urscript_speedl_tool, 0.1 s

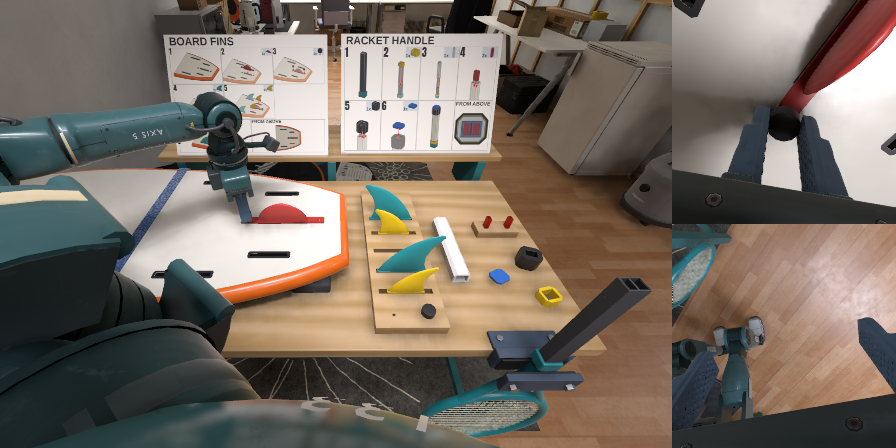R 572 178 -39, 0 100 0, 78 0 -63, 110. L -194 408 476, 0 100 0, 39 0 -92, 23. Base. Head 39 43. Camera 505, 0 68 73, 100 0 0

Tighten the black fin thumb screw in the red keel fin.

speedl(in_tool([0.000, 0.000, 0.000, 0.00, 0.00, 0.00]), a=5) # right
rq_move(0) # right
speedl(in_tool([0.000, 0.000, 0.000, 0.00, 0.01, 2.09]), a=5) # left
rq_move(227) # left
set_base([0.000, 0.000, 0.00])
set_head([0.00, 0.00])
